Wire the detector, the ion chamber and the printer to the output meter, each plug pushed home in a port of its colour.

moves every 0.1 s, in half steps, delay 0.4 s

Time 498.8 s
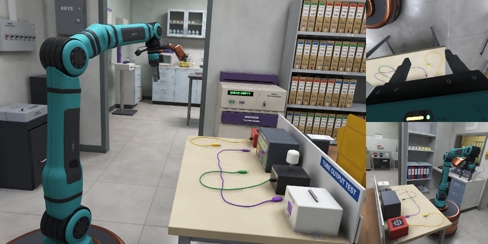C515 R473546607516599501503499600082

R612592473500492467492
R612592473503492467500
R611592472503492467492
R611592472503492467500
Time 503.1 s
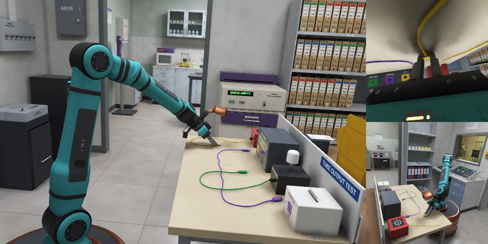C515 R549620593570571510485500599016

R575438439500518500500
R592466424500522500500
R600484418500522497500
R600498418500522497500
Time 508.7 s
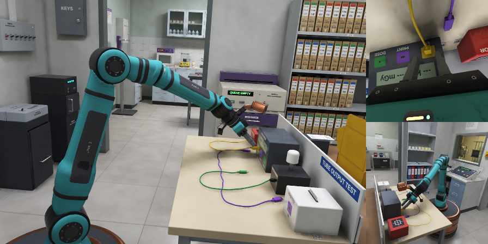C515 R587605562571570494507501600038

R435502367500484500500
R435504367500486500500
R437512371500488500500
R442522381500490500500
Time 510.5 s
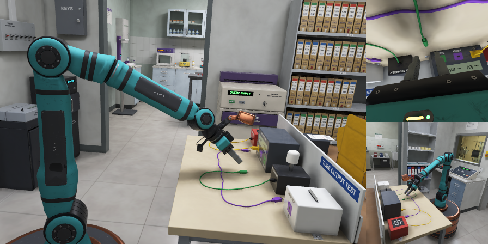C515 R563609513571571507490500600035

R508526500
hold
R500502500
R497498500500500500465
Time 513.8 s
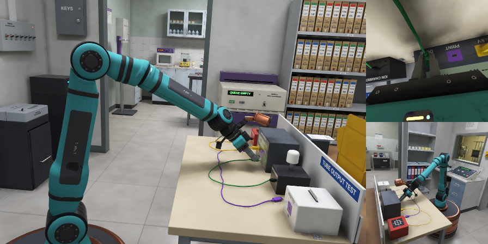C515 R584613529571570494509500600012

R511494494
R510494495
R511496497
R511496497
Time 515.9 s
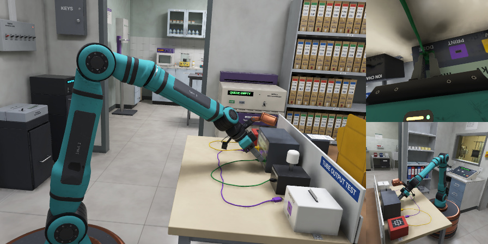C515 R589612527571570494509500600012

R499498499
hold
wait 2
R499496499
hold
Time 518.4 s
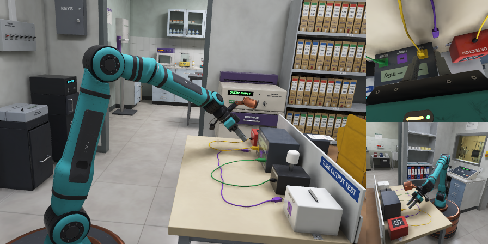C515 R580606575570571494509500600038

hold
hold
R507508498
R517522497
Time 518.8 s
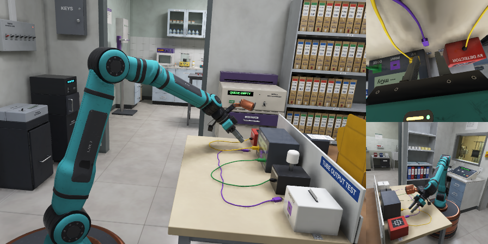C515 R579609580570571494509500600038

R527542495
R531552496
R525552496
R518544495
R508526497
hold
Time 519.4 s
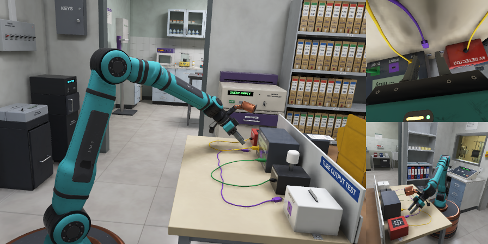C515 R582613579570571494509500600038

hold
R499498499500500500462
hold
hold
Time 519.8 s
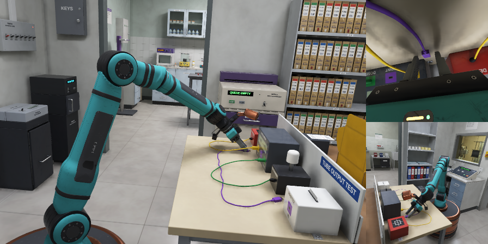C515 R586620579570571494509500600038

hold
hold
hold
R497480497
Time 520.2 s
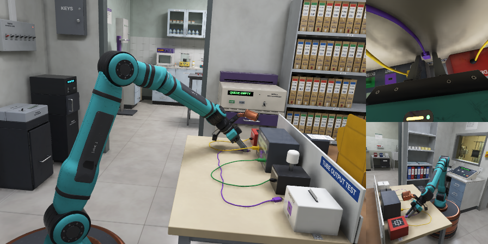C515 R586621579570571494509500600016

R496460496
R492432485
R492416468
R489420438
R488438410
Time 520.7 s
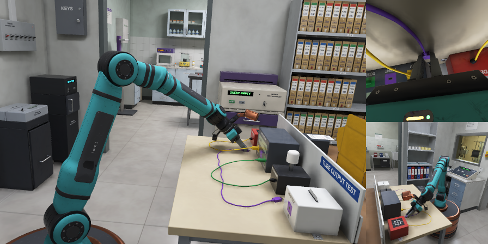C515 R586619579570571494509500600015

R489466389
R491490380
R496512390
R502528404
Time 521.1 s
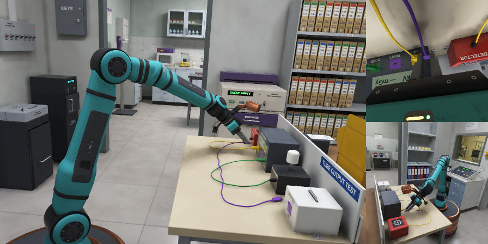C515 R584607571570571494508500600015

R507536430
R510536454
R506524479
hold
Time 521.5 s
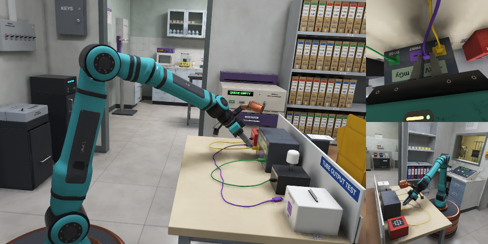C515 R583607553570571494508500600015

hold
hold
R500496497
R503496497
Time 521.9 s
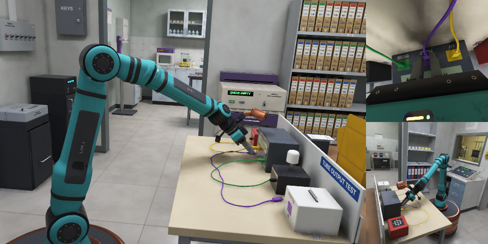C515 R585612547570571494508500600015

R507496495
R510494493
R511494494
R511494494
R510496495
R511496497
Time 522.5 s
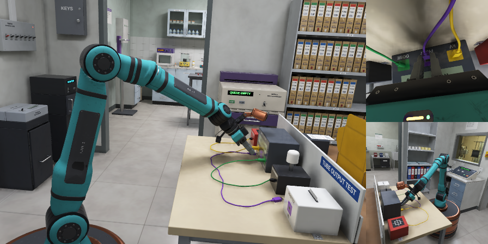C515 R586612547570571494509500600015

R511496497
R511496497
R511498497
R514498497
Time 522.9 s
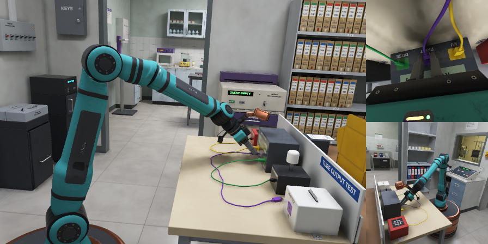C515 R588612546570571494509500600015

R517498497
R520498496
R520498496
hold
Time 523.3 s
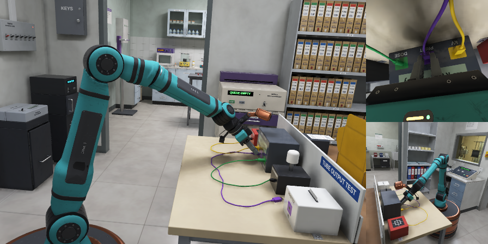C515 R589612546570571494509500600015

hold
R511498497
hold
hold
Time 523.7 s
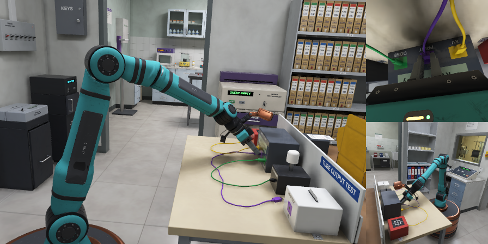C515 R591612546569572494509500600015

R503498497
R496498499
R494498497
hold
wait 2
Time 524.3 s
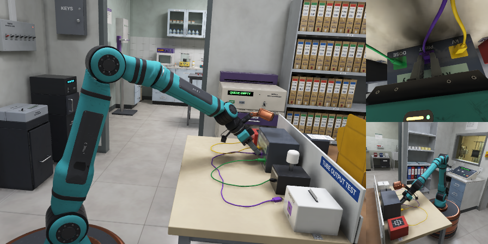C515 R591612546569572494508500600015

hold
R497496497499500501514
R500496497
hold
hold
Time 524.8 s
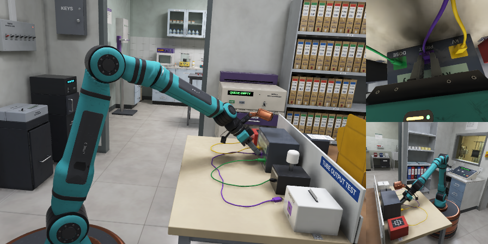C515 R591612546571571494508500600015

R499498499
hold
hold
hold
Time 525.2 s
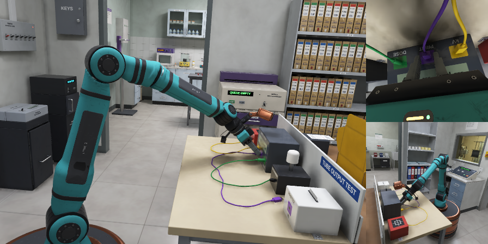C515 R591612546570571494508500600029

hold
R489480498501500499503
R480462495501500499508
R466442474501496499500
R463434449500492500500
R466450414500486500500
R476470388500482500500
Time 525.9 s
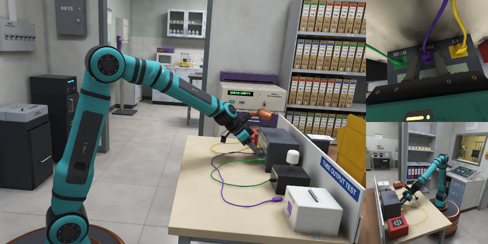C515 R590610546570571494508500600037

R484490370500480500500
R488498363500480500500
R486498362500480500500
R486498362500480500500
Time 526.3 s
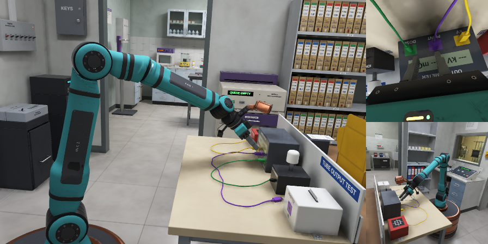C515 R585602535570571499502500600037

R486498362500480500500
R488498363499478499500
R488500363499478499500
R488498363499478499500
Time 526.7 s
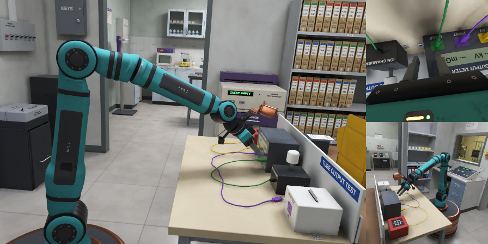C515 R583602513570571507490500600037

R488500363500480500500
R489504365500480500500
R492514370500482500500
R495524381499486499500
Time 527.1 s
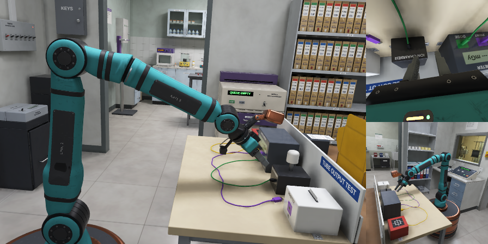C515 R581602493569571514480500598037

R499530407499490499500
R502528433
R501520463500498500500
hold
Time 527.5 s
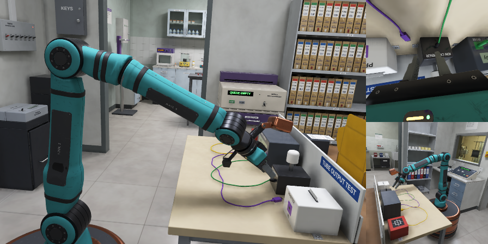C515 R580604469567571523468500595037

hold
hold
hold
hold
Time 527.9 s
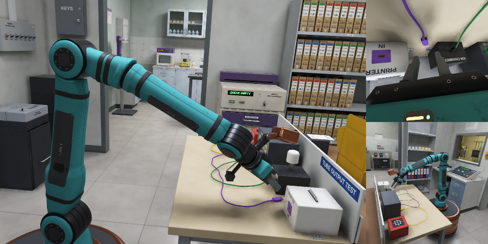C515 R580608460566571524466500594037

hold
R500498503
hold
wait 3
R506508505
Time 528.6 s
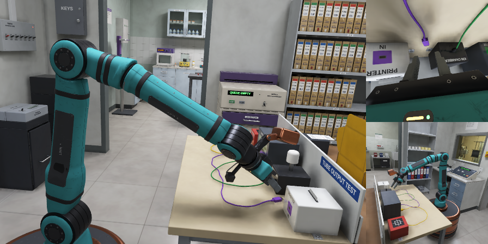C515 R580608460566571524466500594037

R514522508
R523542510
R527554512
R523554508
R516544506
R507528504
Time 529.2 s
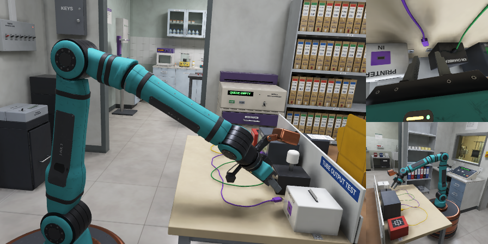C515 R582610461566571524466500594037

hold
R499502501
R497498500500500500462
hold
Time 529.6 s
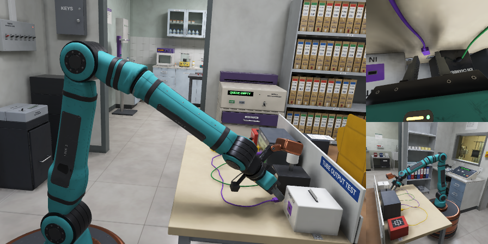C515 R585618462566571524466500594037

hold
R500496500
hold
hold
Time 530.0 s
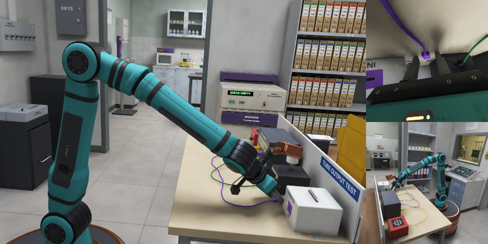C515 R586620462566571524466500594019

hold
R487480496
R474462493
R455432480499504499500
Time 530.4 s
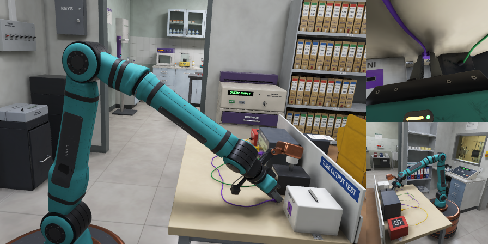C515 R586620462566571524466500594015

R444416467499510499500
R444420448500522500500
R454438432500534500500
R469466425500544500500
R480488422500548500500
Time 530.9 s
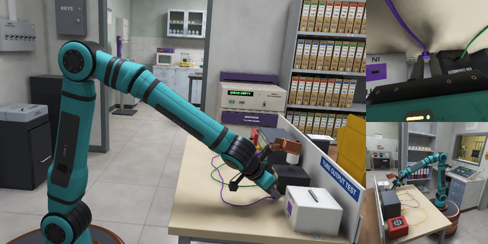C515 R582614460567571524467500594015

R491510424500546500500
R500526426497542500500
R508538442497530500500
R511540459497518500500
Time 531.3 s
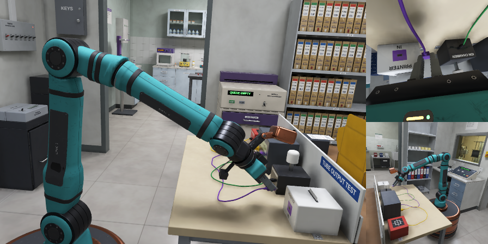C515 R574605450570571511485499599015

R510530477500508500500
hold
hold
hold
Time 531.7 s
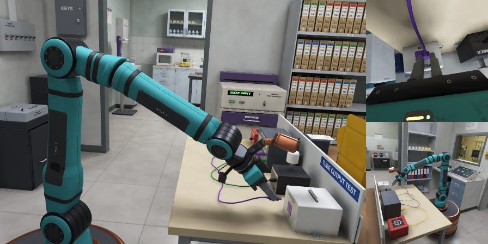C515 R575609438570571496506500600015

R499498501
hold
R500498500
R504498498
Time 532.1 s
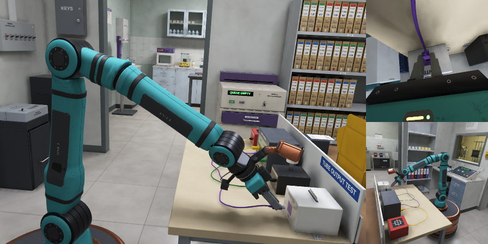C515 R576612436570571494509500600015

R508496497
R511496497
R511496497
R511496497
R510498498
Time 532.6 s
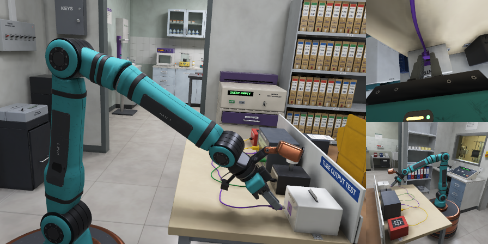C515 R576612436570571494509500600015

R511496500
R511496500
R511496500
R514498499
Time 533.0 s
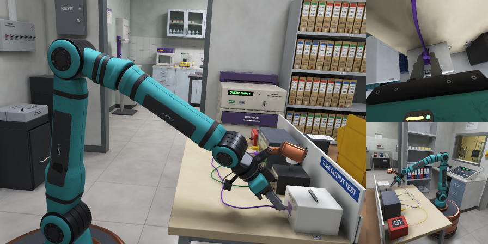C515 R578612435570571494509500600015

R514498499
R517498499
R520498499
R517498499
